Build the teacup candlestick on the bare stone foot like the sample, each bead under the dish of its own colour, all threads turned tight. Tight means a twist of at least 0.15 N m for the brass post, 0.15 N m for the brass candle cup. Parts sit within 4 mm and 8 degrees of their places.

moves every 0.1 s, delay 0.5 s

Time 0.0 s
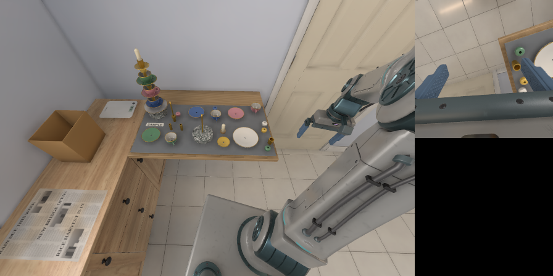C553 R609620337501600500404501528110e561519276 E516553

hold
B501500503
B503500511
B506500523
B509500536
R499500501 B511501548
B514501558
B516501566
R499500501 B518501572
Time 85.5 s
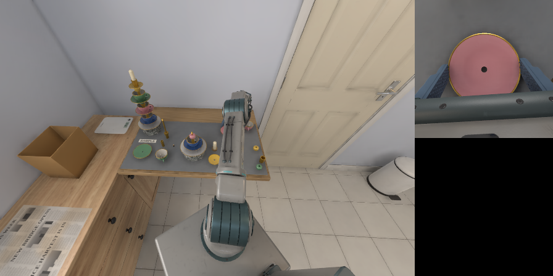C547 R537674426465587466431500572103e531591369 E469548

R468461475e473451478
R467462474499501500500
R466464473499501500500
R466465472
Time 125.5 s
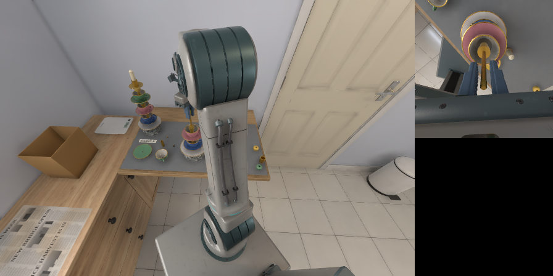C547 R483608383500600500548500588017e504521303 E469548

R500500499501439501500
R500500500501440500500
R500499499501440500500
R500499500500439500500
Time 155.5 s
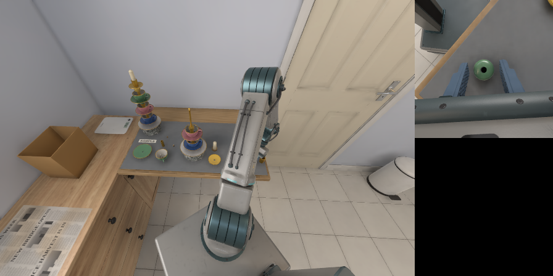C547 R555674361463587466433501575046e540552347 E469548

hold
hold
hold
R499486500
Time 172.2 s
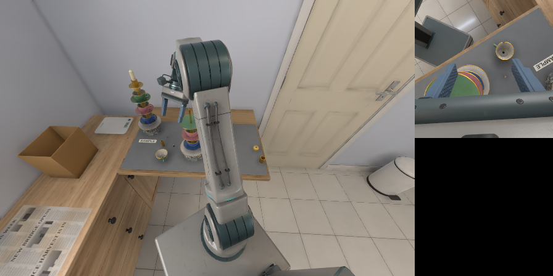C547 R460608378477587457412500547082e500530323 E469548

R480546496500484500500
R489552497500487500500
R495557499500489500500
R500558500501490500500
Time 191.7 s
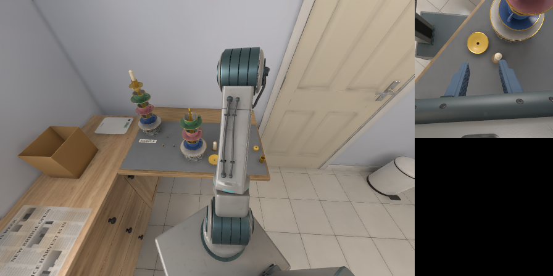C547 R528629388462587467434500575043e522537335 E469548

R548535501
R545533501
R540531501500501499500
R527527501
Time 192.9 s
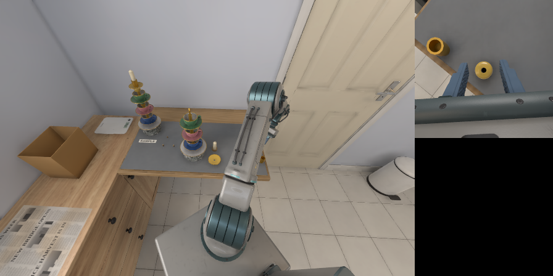C547 R574666389462587468436500577046e549566353 E469548

R501524499
R500520500
R500512499
hold
R500500500
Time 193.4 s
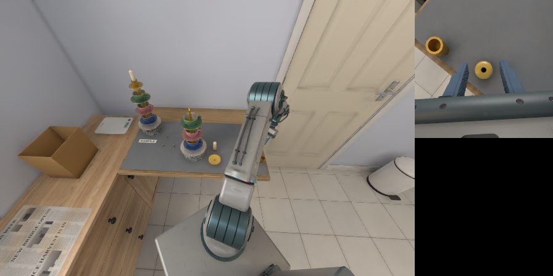C547 R574667389462587468436500577046e549566354 E469548

R500500500500500500475
hold
R500500500
hold
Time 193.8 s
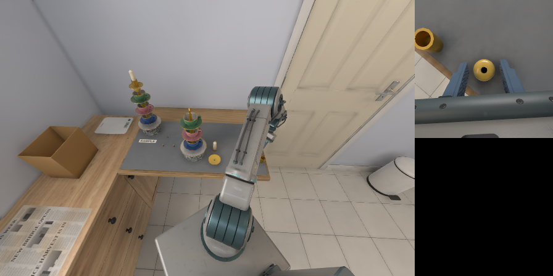C547 R574675388462587468435500576046e550571356 E469548

hold
hold
R498486500
R494471500
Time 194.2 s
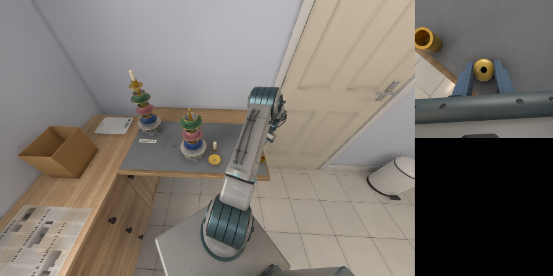C547 R574675388462587468435500576029e550571356 E469548

R481460499
R467459497
R457459497
R455459496
R454460496
R454460496
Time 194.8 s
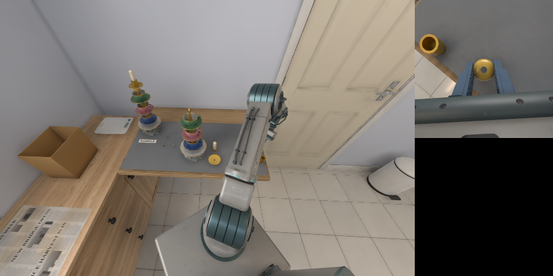C547 R573668388462587468436500576029e549567354 E469548

R454460497
R455460497
R455461497500499500500
R454461496
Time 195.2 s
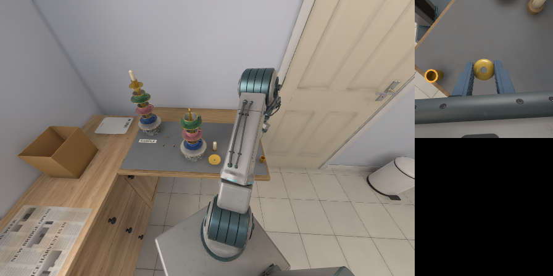C547 R556652387462587468435500576029e538553348 E469548

R454460496
R454460496500500501500
R454460497
R454460497
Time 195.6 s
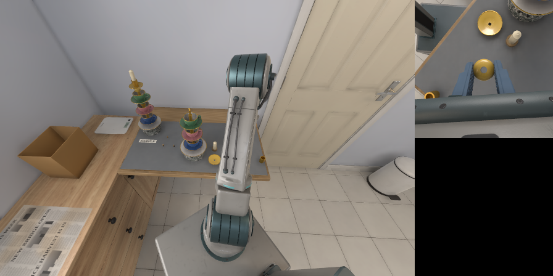C547 R538636386463587468435500576029e527541339 E469548

R454460497
R455461497
R454461496499499501500
R454461496
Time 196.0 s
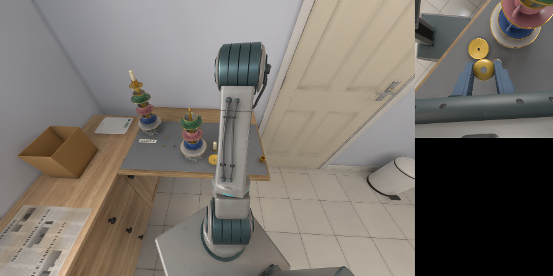C547 R519620384463587468435500576029e519532329 E469548

R456463496
R461467497
R472483498
R484500499500500500500
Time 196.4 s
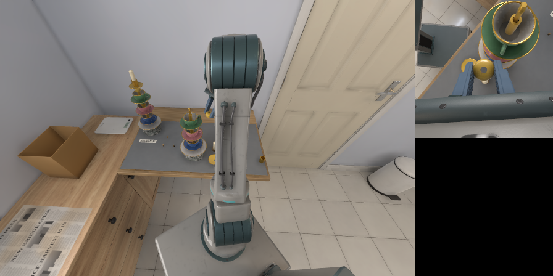C547 R501604383463587468435500576029e514527320 E469548

hold
R499504500
hold
hold
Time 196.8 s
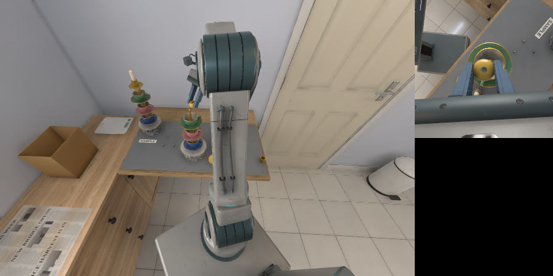C547 R484590382463587468434500575029e509525315 E469548

hold
hold
hold
R500502500
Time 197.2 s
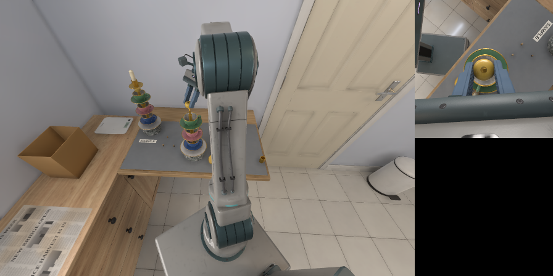C547 R482592381463587467434500575029e509525315 E469548

R500504501
R500505501
R500505500
R500506499
R500505499
R500504500
hold
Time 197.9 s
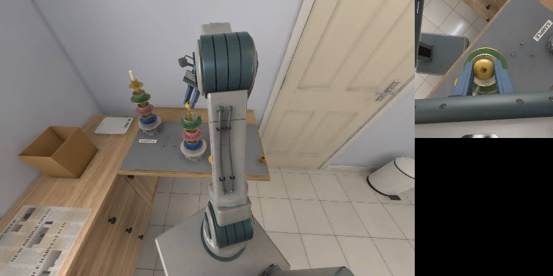C547 R482593382463587468434500575029e509525315 E469548

hold
hold
R501509500
R501518501
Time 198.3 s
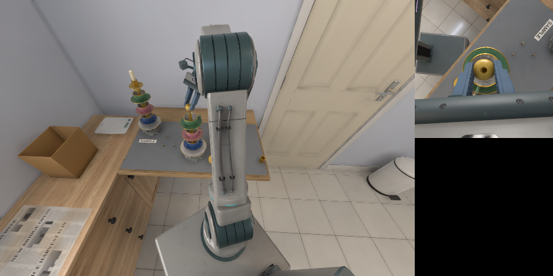C547 R482595382463587467434500575029e508526316 E469548

R501520501
R500514500
R500507500
R500503500500500500515
hold
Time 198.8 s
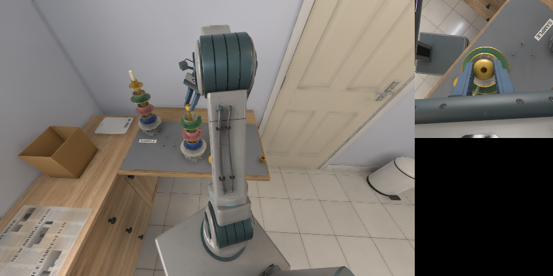C547 R482596382463587468434500575029e508526316 E469548

hold
hold
hold
hold
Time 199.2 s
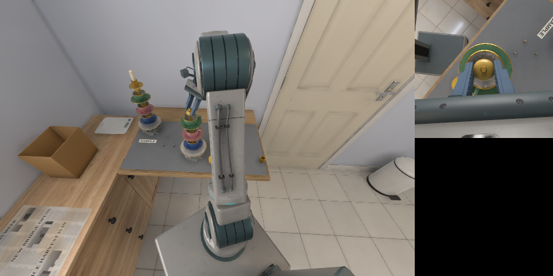C547 R482602382463587467434500575029e508526318 E469548

R508490507
R517484514500501500513
R527497517500507500500
R531520515500513500514
R533539511500517500500
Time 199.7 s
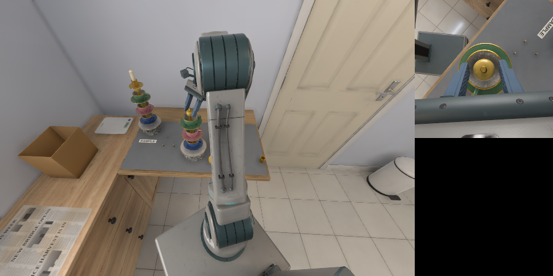C547 R482603382463587467434500575044e508527318 E469548

R532548508500519500515
R529553502500520500500
R527554496501521499500
R523553487501521499500
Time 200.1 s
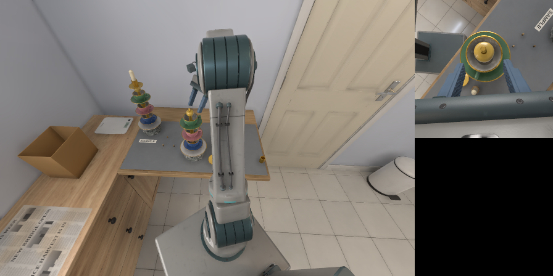C547 R491602387460587471441500581071e510528321 E469548

R519552479500521499500
R514551472500521499500
R512549468500520499500
R510545468500519499500
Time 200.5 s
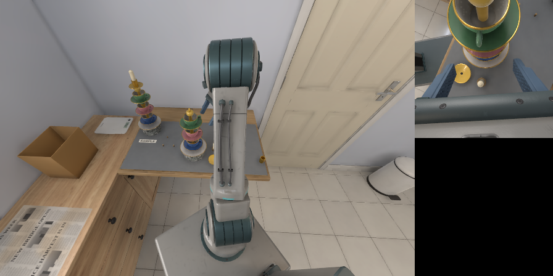C547 R503623389453587482464500593086e514530324 E469548

R508542471500516500500
R505537480500511500500
R503532489
R501528496500502499500
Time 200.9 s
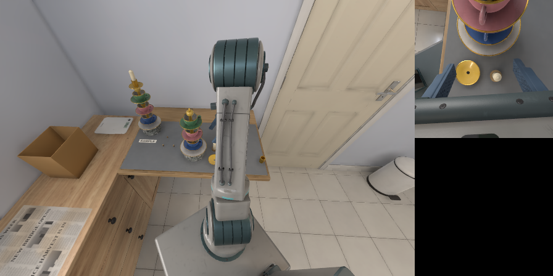C547 R508641380451587495489500599086e516530324 E469548

R501524499
R501515500
hold
hold
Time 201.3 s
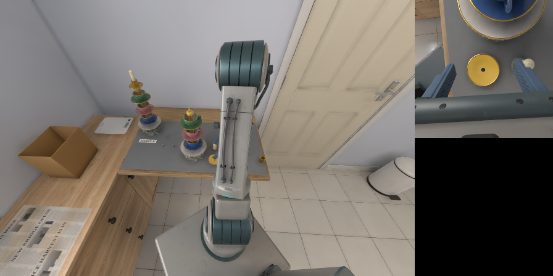C547 R511657371450587505509500600086e519531327 E469548

hold
R498507499
R497515499499500501500
R498518499
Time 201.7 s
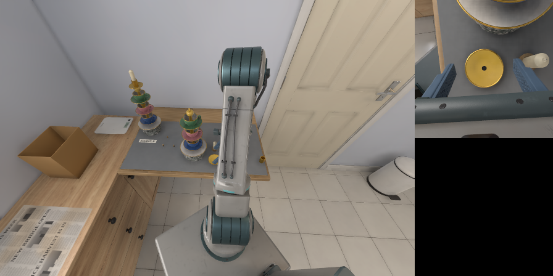C547 R511665370451587505510500600086e521536333 E469548

R499517500
R499515499
R500513499
R501508500
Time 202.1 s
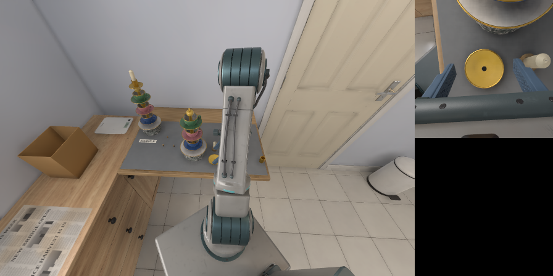C547 R511667370451587505509499600086e521536334 E469548

hold
hold
R499500500500500500474
R500500500
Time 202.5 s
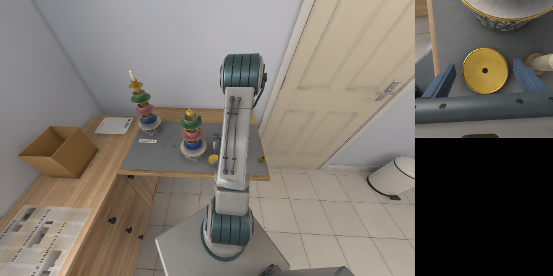C547 R510674370450587504509501600086e523541340 E469548

hold
hold
hold
hold
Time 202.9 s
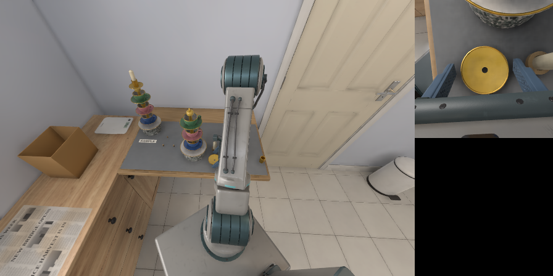C547 R510675370450587504509500600075e524542341 E469548

R500487500500498500500
R500472500500497500500
R499457500501495500500
R499450500500495500500
R499445500500494500500
R499443500500494500500
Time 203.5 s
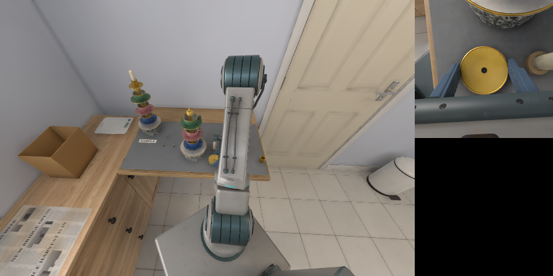C547 R510675370450587504509500600070e524542341 E469548

R499443499500494500500
R500444500500494501500
R497444501500493501500
R495445503500493501500
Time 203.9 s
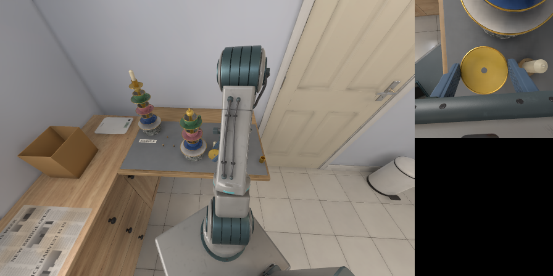C547 R510660370450587502504500600070e520533330 E469548

R490446504500490500500
R487449505500486500500
R483451506500483500500
R480452508499482501500
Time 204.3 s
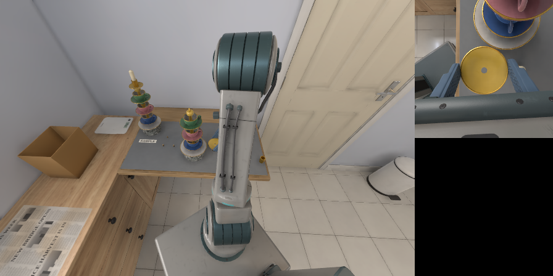C547 R510638369451587498496500600070e517524313 E469548

R477454509499481501500
R474457511500480501500
R470464513500480500500
R465471515500481500500
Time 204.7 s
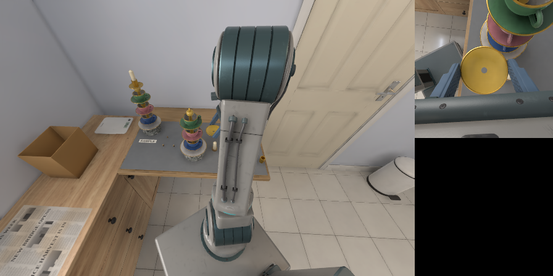C547 R507616370452587492482500598070e516521303 E469548

R463481517500482501500
R465490516500485501500
R476502511500490501500
R488511505500495500500
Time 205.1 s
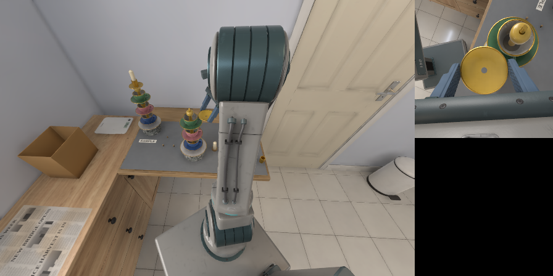C547 R497595374456587478454500589070e513521305 E469548

R497511501
hold
hold
hold
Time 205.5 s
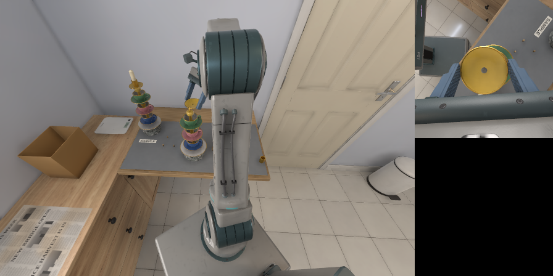C547 R485589380462587469437500577070e510524312 E469548

R500501500
R500503500
R500505500
R500506500
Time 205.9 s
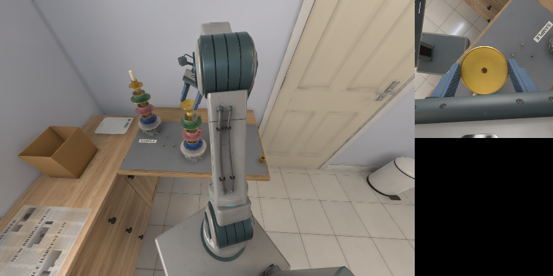C547 R482592381463587467433500574070e508525315 E469548

R500506500
R500505500
R500504500
hold
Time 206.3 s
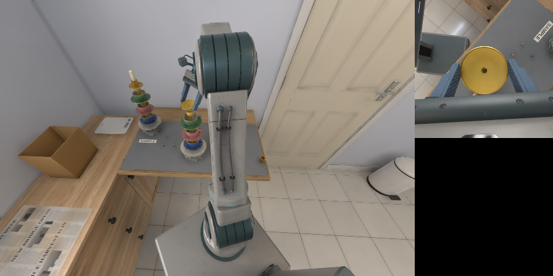C547 R482592381463587467433500574070e509525315 E469548

hold
hold
R501505499
R501509499
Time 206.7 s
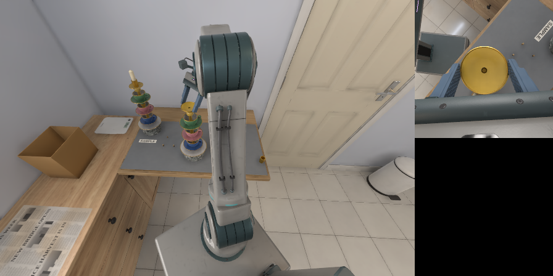C547 R482595382463587467433500574070e508526316 E469548

R501508500
R500503500500500500512
hold
hold
R500500500
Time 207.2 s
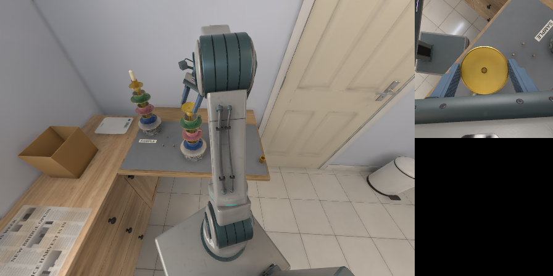C547 R482596381463587467433500574070e508526316 E469548

hold
hold
R507491506
R517483512501499500492
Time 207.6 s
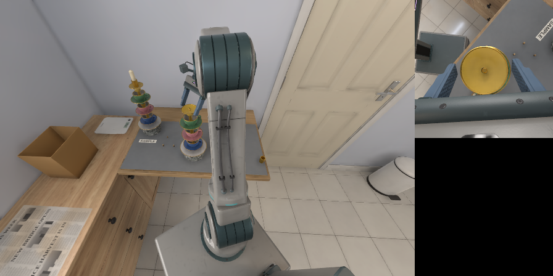C547 R482598381463587467433500574082e508526316 E469548

R533487511502496499500
R545499503504492497490
R552511495505489496500
R554518490506488496491
R554522488506487495500
R554523488507487495490
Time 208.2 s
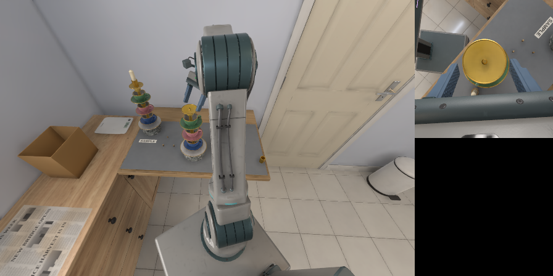C547 R486594384464587467433500574074e509526317 E469548

R553525489507487495500
R553527489506487495496
R551529490506487495500
R549531490507487496500
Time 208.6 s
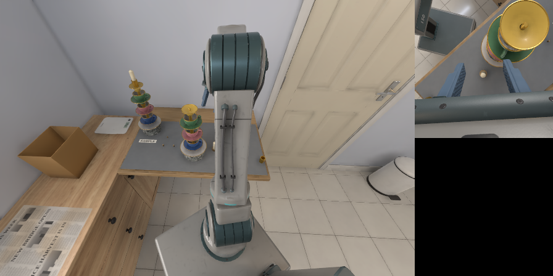C547 R509600381474592469421498561057e514525315 E469548

R547533490508487497500
R546536491508487497500
R544538492508487498500
R543539491508487498500
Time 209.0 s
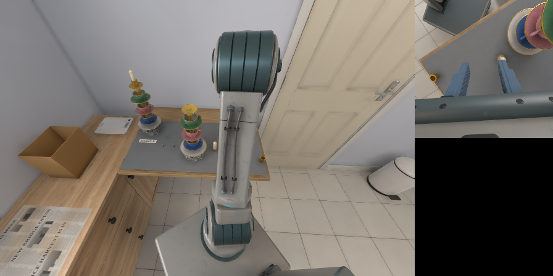C547 R528609377484595473412499548043e517524313 E469548

R542539491508487498500
R542539492508487498500
R541540492508487498500
R541540492508487498500
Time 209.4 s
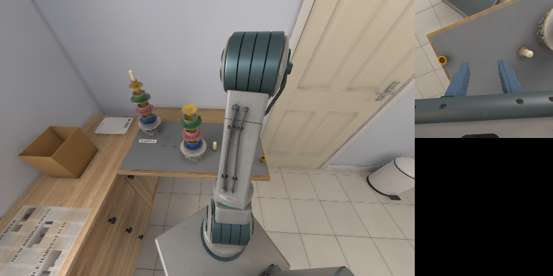C547 R547623374492598481405498531043e521524313 E469548

R537537493507488498500
R531534494506490498500
R520531496504494498500
R510528497502497499500
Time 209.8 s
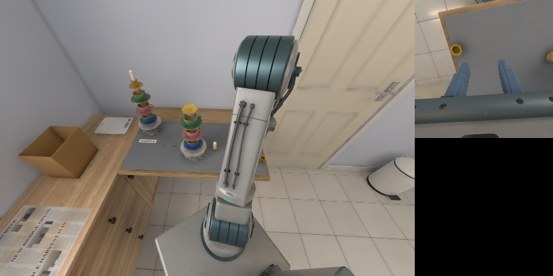C547 R563638370496599491401498513043e527527317 E469548

R503525499
R501522500
R500513500
R499505500
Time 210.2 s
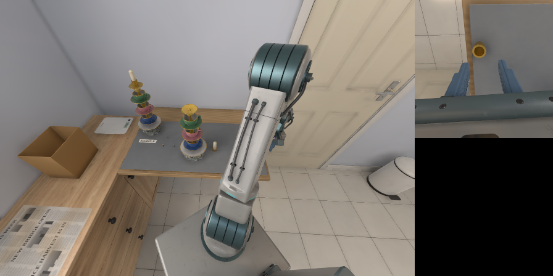C547 R577653367499600499400499497043e536531322 E469548

hold
hold
hold
R499507501
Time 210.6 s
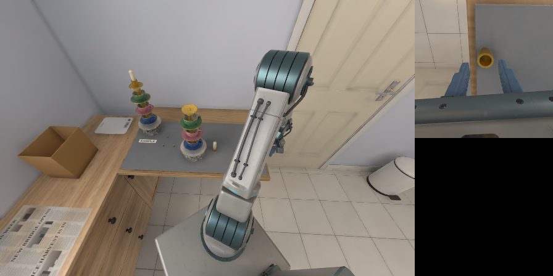C547 R579663367500600500400500495043e542536327 E469548

R498515501
R498519501
R499517500500500499500
R500515500
R500513500
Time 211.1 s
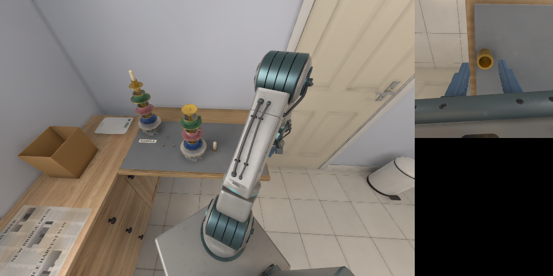C547 R579664367500600500400500495043e542536328 E469548

R500508500
hold
hold
R500500500500500500476
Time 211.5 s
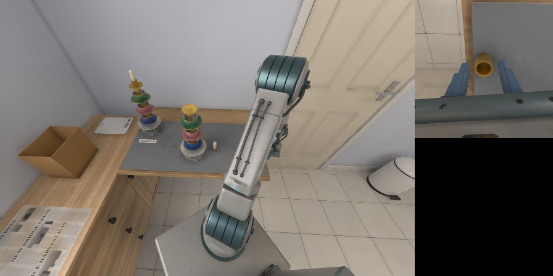C547 R578671368500600500400500495043e544540332 E469548

hold
hold
hold
hold
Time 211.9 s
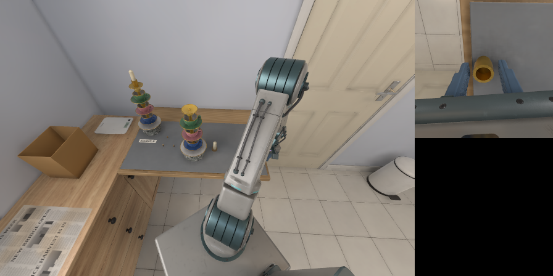C547 R578673368500600500400500495043e545541333 E469548

hold
R499486500
R496471501500498500500
R485458503500486500500
R472455504500472501500
R464454505500464501500
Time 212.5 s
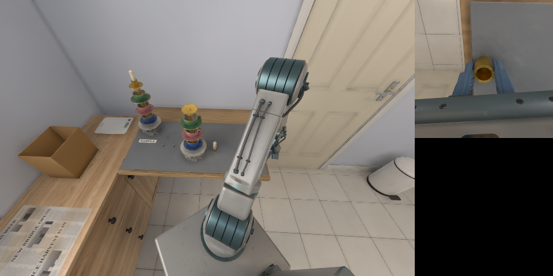C547 R578673368500600500400500495028e545541333 E469548

R462454505500463500500
R461455506500463500500
R461455506500462500500
R461454506500462501500
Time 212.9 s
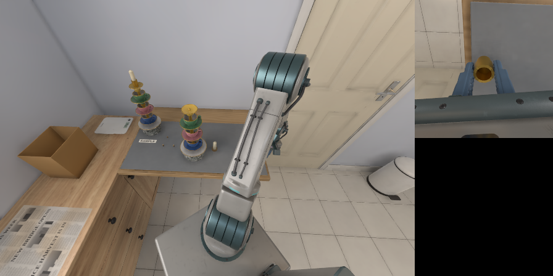C547 R576664368501600500401501489028e541536328 E469548

R462454506500463501500
R462455506500463501500
R461456506500463500500
R459456506500462500500
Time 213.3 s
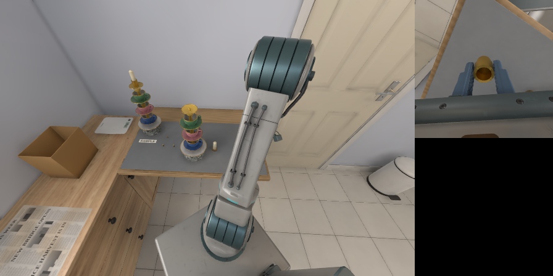C547 R561646370501600500418501442028e531526315 E469548

R458457506500462500500
R457459506500462501500
R455462507500463501500
R453463507500462501500
